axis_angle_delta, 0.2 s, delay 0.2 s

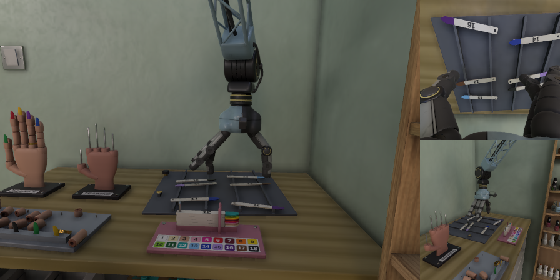R 523 -598 78, -1 3 -100, 28 96 2, 133, tips 0 -79 176, 30 122 160, 0 77 178, -30 125 156. Base. Camera -134 -397 284, 97 -18 -18, -18 -98 0

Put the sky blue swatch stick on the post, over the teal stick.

position: 7.5 -4.6 -1.4; rotation: -0.64 -0.63 -0.45 0.8; gripper: 13.3; thumb: 0.0 0.0 0.0; index: 0.0 0.3 -0.3; middle: 0.0 0.0 0.0; ring: 0.0 -0.1 0.0
base: 0.0 0.0 0.0
